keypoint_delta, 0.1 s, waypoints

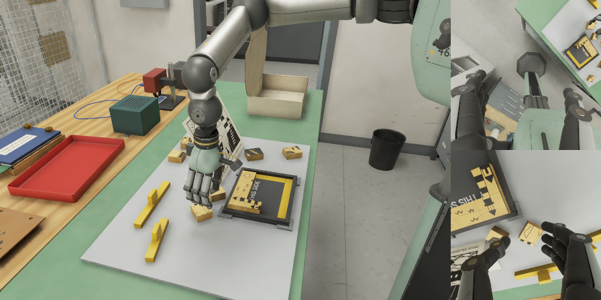R -47 525 660, 0 100 0, -49 0 -87, 53, tips 0 -36 145, 23 34 147, 0 35 146, -23 34 146. L 305 89 352, 0 100 0, -38 0 92, 126, tips 0 76 145, 23 -74 147, 0 -74 147, -23 -74 147. Base. Camera 611, 0 52 86, 100 1 0

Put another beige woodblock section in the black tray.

R480506500524501472477501530t500500500i500500500m500499500r500500501 L500500501500500499500500499 B500500500
